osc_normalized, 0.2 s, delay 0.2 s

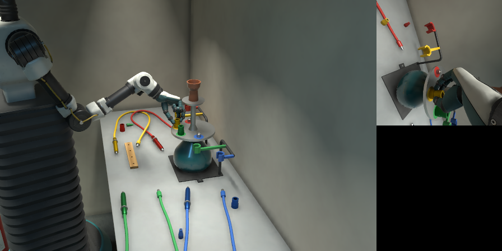R 544 -304 219, 5 -52 -85, 100 9 0, 15, tips 12 30 124, 24 57 124, 5 63 125, -10 40 61, -21 40 55. Base. Camera -153 -1604 922, 45 77 -44, 87 -50 1

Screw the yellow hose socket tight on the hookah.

[-0.001, -0.001, 0.000, -0.006, -0.004, -0.010, 1.00, -0.013, -0.009, 0.015, -0.001, -0.007, 0.002, -0.002, -0.021, -0.013, 0.000, 0.000, -0.006, -0.001, 0.003, -0.007, 0.000, 0.000, 0.000]
